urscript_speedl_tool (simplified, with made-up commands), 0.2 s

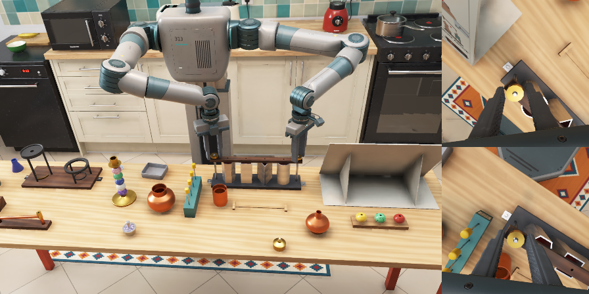R -81 905 1240, 0 100 0, 95 0 30, 38. L 251 905 1203, 0 100 0, -68 0 -74, 38. Base. Camera 1049, -3 57 82, 100 6 0

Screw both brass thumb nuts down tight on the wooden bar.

right: speedl(in_tool([0.001, 0.001, 0.001, 0.00, 0.01, -1.95]), a=5)
right: rq_move(179)
left: speedl(in_tool([0.001, 0.001, 0.001, 0.00, 0.02, -1.97]), a=5)
left: rq_move(179)
set_base([0.000, 0.000, 0.00])
